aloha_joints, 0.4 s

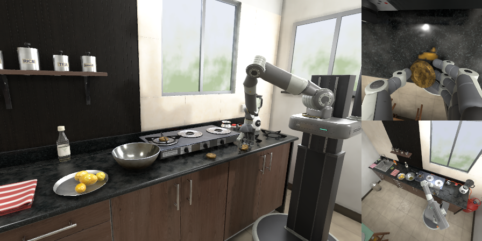R joints 35 60 -51 128 75 59 10, 158 -396 858, 16 0 -99, -99 -1 -16, 50, tips 0 -38 175, 30 35 178, 0 36 177, -30 36 177. Torso joints 860. Base. Camera 1310 498 1346, -53 -82 -21, -84 54 1
[0.616, 1.046, -0.891, 2.229, 1.309, 1.031, 0.172, 0.33, 0.000, -0.038, 0.175, 0.030, 0.035, 0.178, 0.000, 0.036, 0.177, -0.030, 0.036, 0.177, 0.860, 0.000, 0.000, 0.000]

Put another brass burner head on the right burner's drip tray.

[0.677, 1.028, -0.859, 2.231, 1.320, 1.078, 0.093, 0.27, 0.000, -0.032, 0.174, 0.030, 0.032, 0.178, 0.000, 0.031, 0.177, -0.030, 0.031, 0.178, 0.860, 0.000, 0.000, 0.000]
